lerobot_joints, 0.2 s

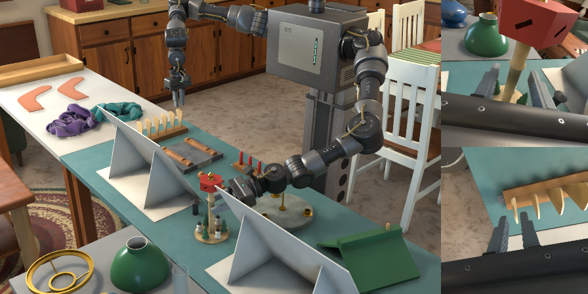R joints 111 60 -128 120 -68 0 -122, 419 -413 140, 0 0 -100, 100 -3 0, 20. L joints 58 36 -87 68 12 -9 -106, 781 239 106, 89 -38 -26, -39 -92 0, 46. Torso joints 727. Base. Camera 1530 1144 912, -58 -67 -46, -75 66 -1
{"right_j1.pos": 111.4, "right_j2.pos": 59.9, "right_j3.pos": -127.9, "right_j4.pos": 119.7, "right_j5.pos": -68.2, "right_j6.pos": 0.0, "right_j7.pos": -122.2, "right_grip.pos": 18, "left_j1.pos": 58.0, "left_j2.pos": 35.8, "left_j3.pos": -87.3, "left_j4.pos": 68.2, "left_j5.pos": 12.5, "left_j6.pos": -8.6, "left_j7.pos": -105.7, "left_grip.pos": 42, "t1.pos": 727.2, "forward.pos": 0.0, "left.pos": 0.0, "turn_left.pos": 0.0}

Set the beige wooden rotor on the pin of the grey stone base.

{"right_j1.pos": 111.4, "right_j2.pos": 59.9, "right_j3.pos": -127.9, "right_j4.pos": 119.7, "right_j5.pos": -68.2, "right_j6.pos": 0.0, "right_j7.pos": -122.1, "right_grip.pos": 18, "left_j1.pos": 58.1, "left_j2.pos": 34.5, "left_j3.pos": -87.1, "left_j4.pos": 66.0, "left_j5.pos": 12.2, "left_j6.pos": -8.0, "left_j7.pos": -105.5, "left_grip.pos": 42, "t1.pos": 727.2, "forward.pos": 0.0, "left.pos": 0.0, "turn_left.pos": 0.0}
